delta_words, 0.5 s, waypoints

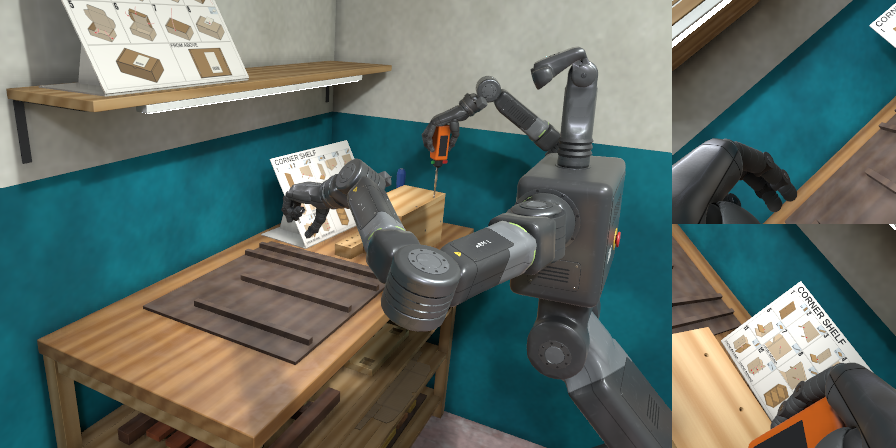R 325 363 1726, -9 99 6, -98 -10 17, 34, tips -3 21 121, 21 65 124, 5 74 125, -13 67 122, -28 68 109. L -60 416 1159, -30 90 30, 64 43 -64, 38, tips 15 -20 124, 24 -73 125, 6 -73 125, -10 -40 66, -21 -39 60. Base. Camera 689, 1 34 94, 100 -3 0

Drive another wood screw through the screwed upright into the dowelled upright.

R left 1 down 20 away 1 tipnear 2 tipright 2 close 15t518528494i499490497m499490497r501497499l500500500 L away 1 tipaway 0 open 1t500500500i500500500r500500501l500500500 B500500500
